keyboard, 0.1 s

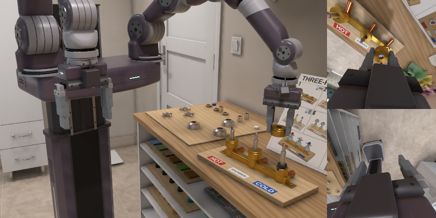R -175 231 707, 0 100 0, -77 0 -64, 94. L 329 331 892, -1 100 2, 87 2 -48, 41. Base. Camera 491, 0 29 96, 100 1 0

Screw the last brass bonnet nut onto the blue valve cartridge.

L> d2 s10 q2 x10
